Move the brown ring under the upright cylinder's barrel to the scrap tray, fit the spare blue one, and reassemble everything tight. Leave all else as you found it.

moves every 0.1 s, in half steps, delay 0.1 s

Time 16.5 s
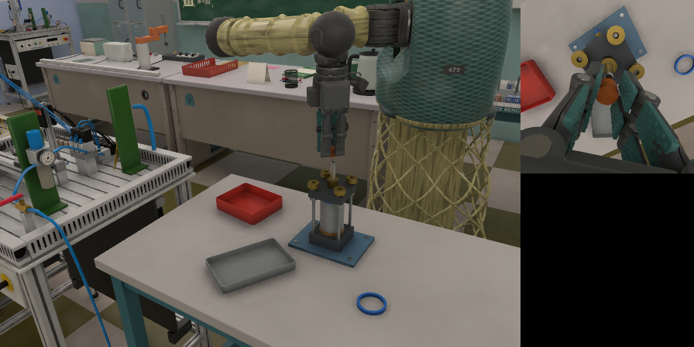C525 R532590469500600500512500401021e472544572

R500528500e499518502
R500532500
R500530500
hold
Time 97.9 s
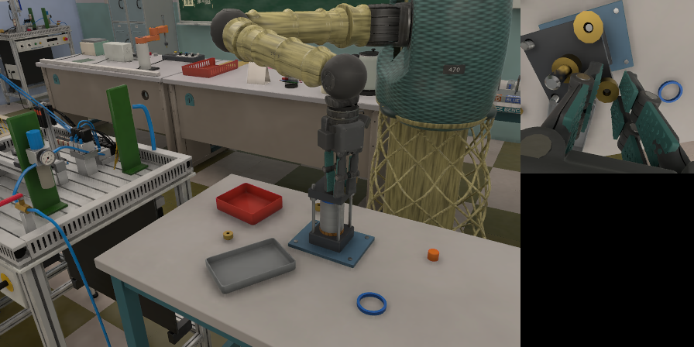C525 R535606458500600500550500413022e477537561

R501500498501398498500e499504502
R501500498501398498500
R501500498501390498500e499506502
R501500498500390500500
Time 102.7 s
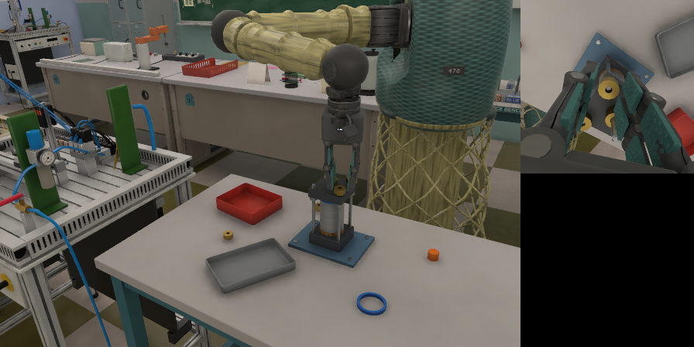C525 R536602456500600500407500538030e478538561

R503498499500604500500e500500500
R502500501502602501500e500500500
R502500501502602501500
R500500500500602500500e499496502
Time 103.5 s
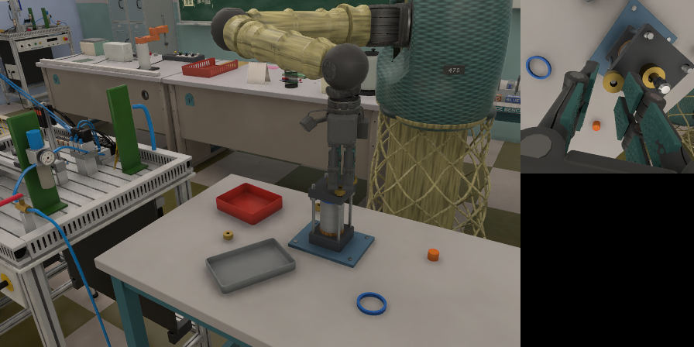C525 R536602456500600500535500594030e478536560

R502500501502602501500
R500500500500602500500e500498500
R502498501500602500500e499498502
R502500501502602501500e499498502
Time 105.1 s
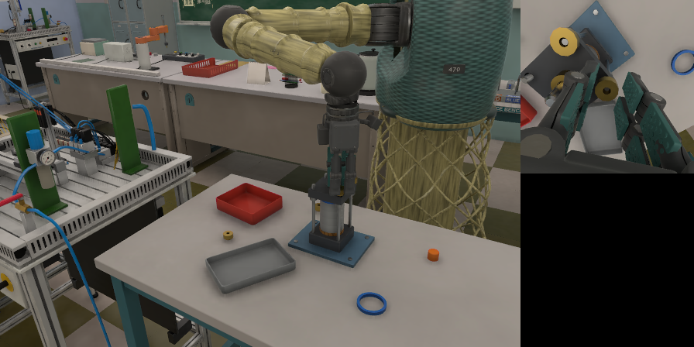C525 R535606458500600500496500400030e478536561

hold
hold
R503500499
hold
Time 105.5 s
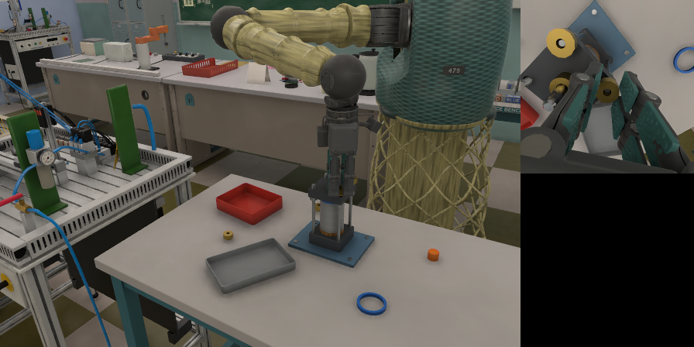C525 R535606458500600500496500400022e477536561

hold
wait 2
R503500499500472500500
R503500499500442500500e499500502
R503500499500420500500e499504502
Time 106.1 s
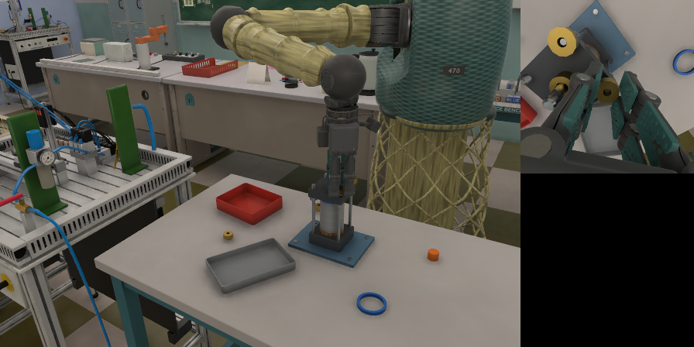C525 R535606458500600500511500401022e478536561

R503500499500406500500
R503500499498400499500e498504503
R503500499498398499500e498510499
R503500499498400499500
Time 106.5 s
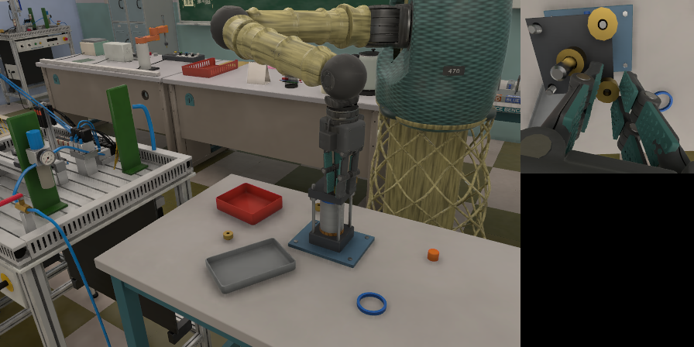C525 R535606458500600500565500424022e478536561

R503500499499400497500e499504502
R503500499499392497500
R503500499499396497500e499506502
R503500499499398497500
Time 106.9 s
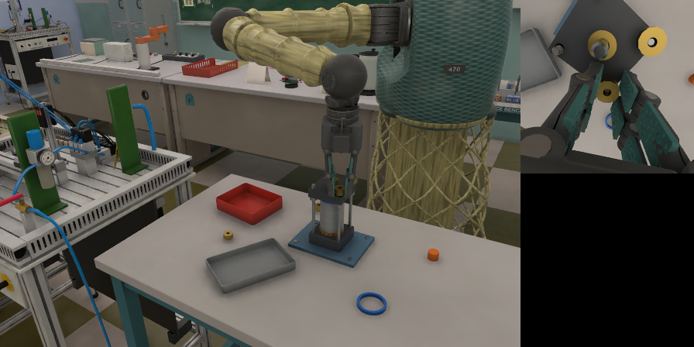C525 R535606458499600500599501490022e477537561

R503500499499398497500e498508503
R503500499501400498500
R503500499501398498500e499506502
R503500499501400498500
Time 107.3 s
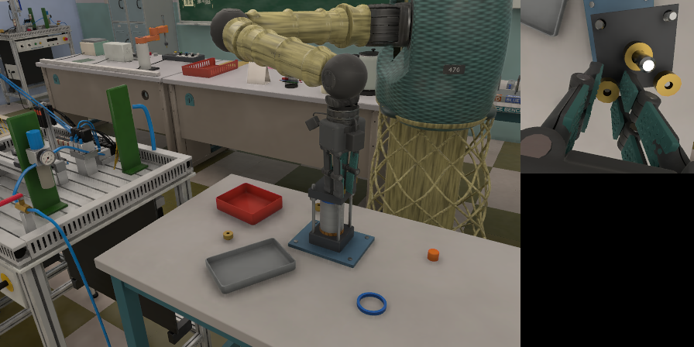C525 R535606458499600500579501562022e477537561

R503500499501400498500e499504502
R503500499501392498500
R503500499501396498500e499506502
R503500499501398498500
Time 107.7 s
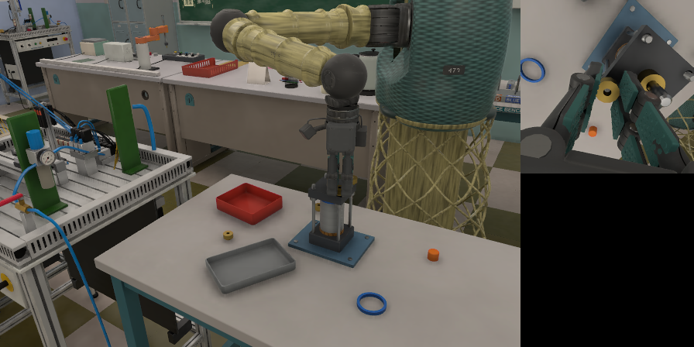C525 R535606458499600500505501600022e477538562

R503502499501398498500e501510496
R503502499501398498500
R503502499501400498500e501502498
R503502499503400499500e502506497
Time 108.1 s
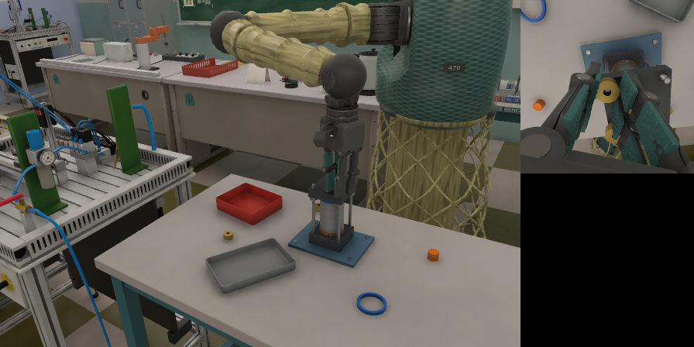C525 R535606458500600499442500582022e477538562

R503502499503400499500
R503502499501392498500e501502498
R503502499501392498500
R503502499502410501500e501506496
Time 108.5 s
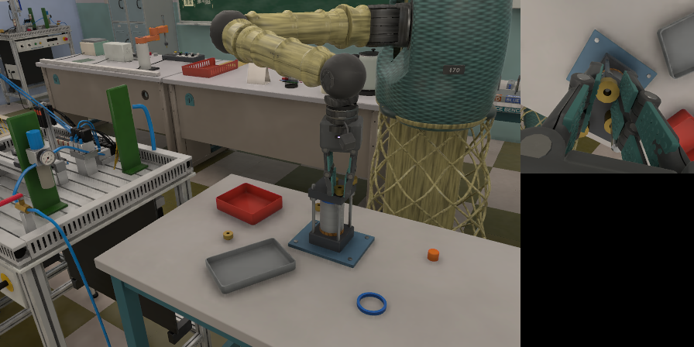C525 R535606458500600500400500510022e477539562

R503502499502426501500
R503502499500454500500
R503502499500482500500
hold
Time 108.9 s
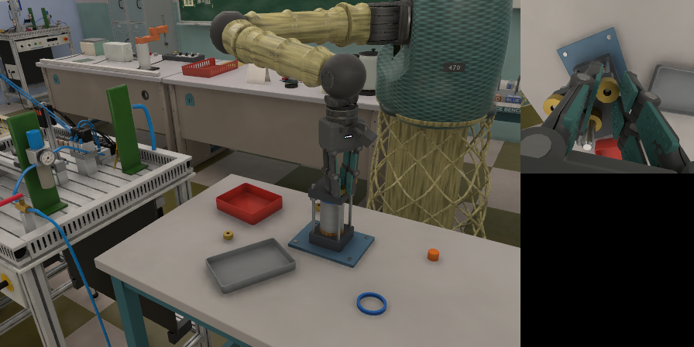C525 R535606458500600500406500466022e477539562

hold
R503502499500502500510
R503502499500502500508
hold
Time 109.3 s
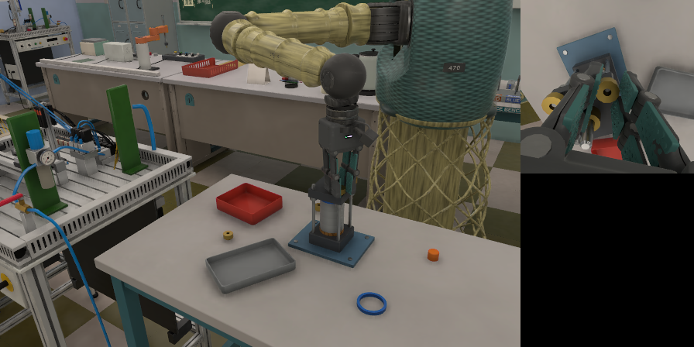C525 R535606458500600500407500464024e477539562

hold
R500494500500502500500
R500482500500506500500
R503472499500520500500
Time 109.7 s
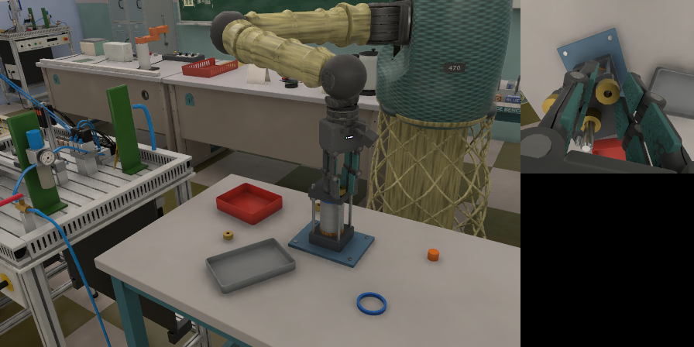C525 R535606458500600500406500465030e477539562

R502476497502542501500
R503484492502564501500e503494495
R503494492500584500500e503500495
R503500492500598500500e502498497
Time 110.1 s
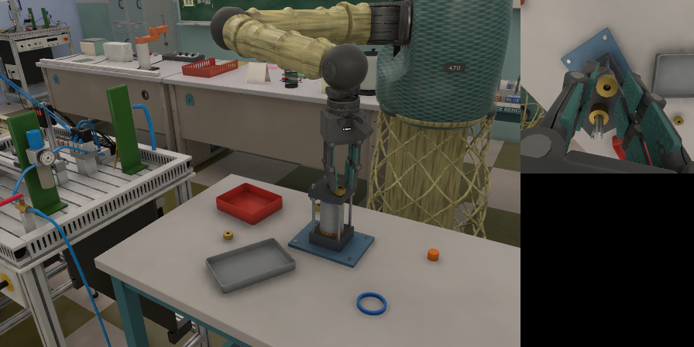C525 R536601457500600500400500495030e478536561

R502498497500602500500e501496498
R503498499500602500500e500496500
R503498499501602503500e500498500
R500498500502602501500
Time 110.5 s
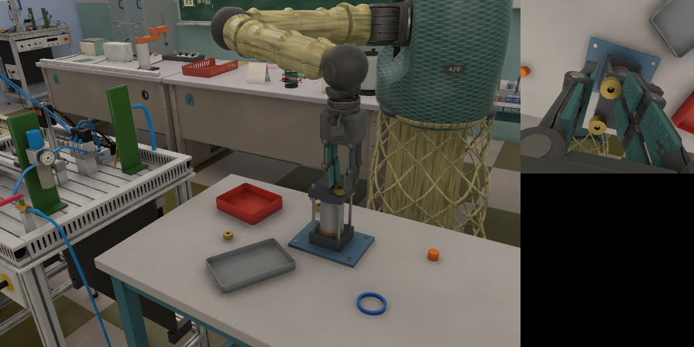C525 R536602456500600500423500564030e478536560

R500500500500602500500e499496502
R500498500499602502500e499498502
R502500501500602500500
R503500499500600500500e501498498
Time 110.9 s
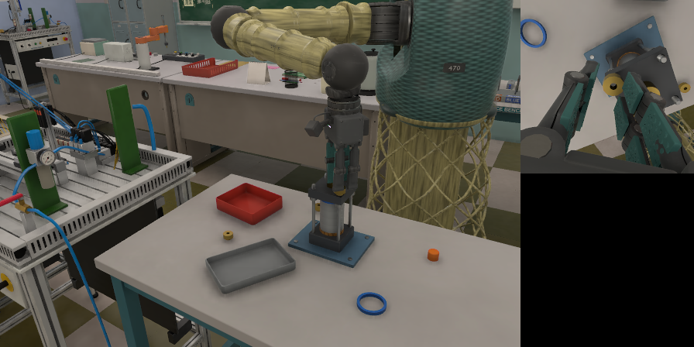C525 R536601456500600500490500599030e478535560

R503498499502600501500e500500500
R502500501502602501500
R500500500500602500500e500498500
R503498499500602500500
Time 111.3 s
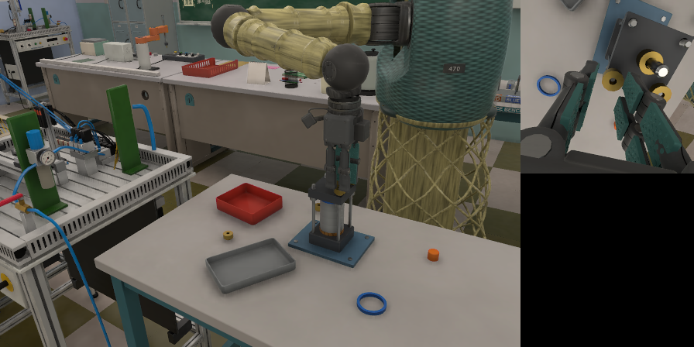C525 R536602456500600500562500579030e478534560

R502500501500602500500e500498500
R500500500499602502500e500502500
R500500500502602501500
R503498499500600500500e501496498
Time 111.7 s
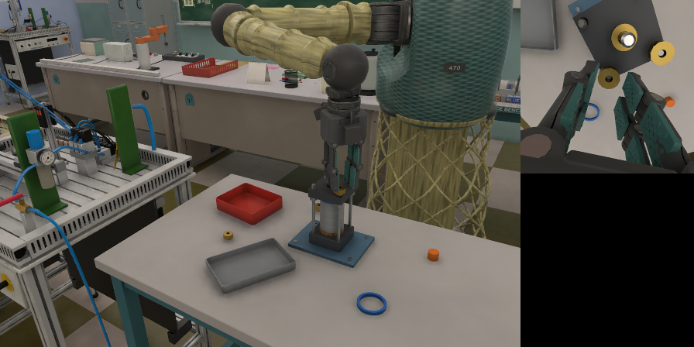C525 R536602456500600500599500513030e478534560

R503498499500600500500
R501500503500602500500e500500500
R499498504500604500500
R500500507500602500500e498500503
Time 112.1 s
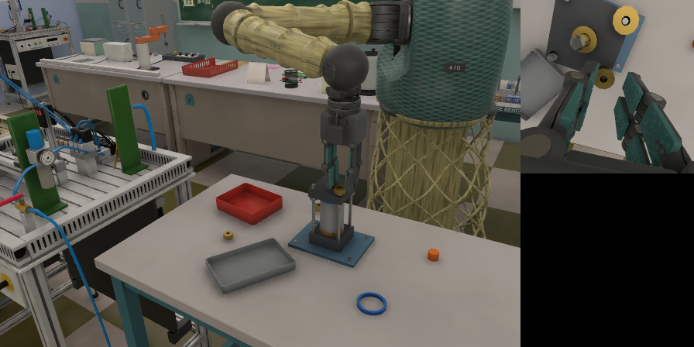C525 R536602456500600500575500433030e478533561

R500502507502602501500
R501510510502596501500e498498506
R501518506500572500500e499510502
R501522503500546500500
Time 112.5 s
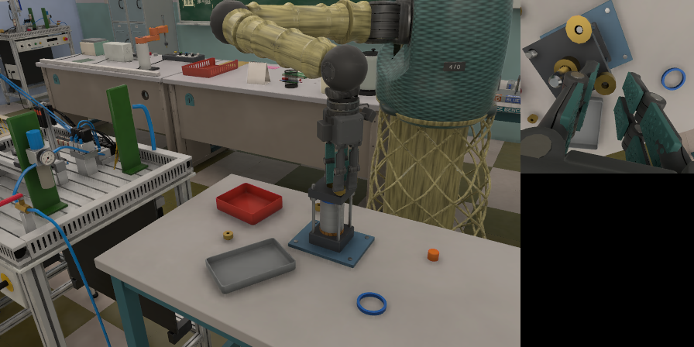C525 R535603458500600500518500402030e478532561

R500518500500522500500
R503510499500506500480
R503502499
hold
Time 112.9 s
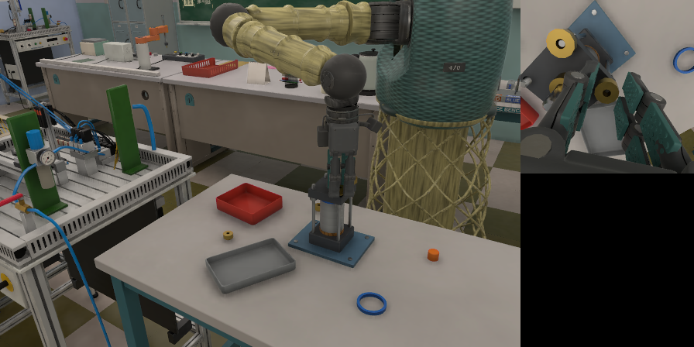C525 R535606458500600500496500400030e478534561

hold
hold
hold
hold
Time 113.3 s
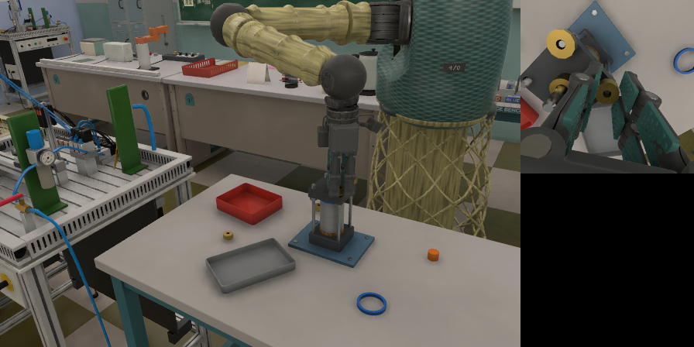C525 R535607458500600501497501400023e478534561

hold
R501498498499474502500
R501496498500442500500e500502500
R501496498500420500500
